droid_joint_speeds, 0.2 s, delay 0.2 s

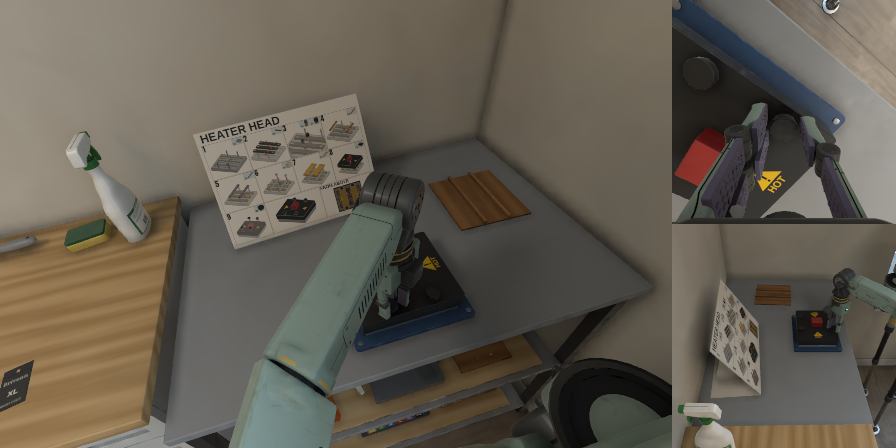R joints -95 111 65 132 58 93 -78, 514 113 935, 0 0 -100, -59 81 0, 30. Torso joints 580. Base. Camera 211 235 1459, 71 -10 -69, -25 -96 -11

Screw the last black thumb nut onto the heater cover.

[0.00, 0.00, 0.00, 0.00, 0.00, 0.00, -2.24, 0.75, 0.001, 0.000, 0.000, 0.00]
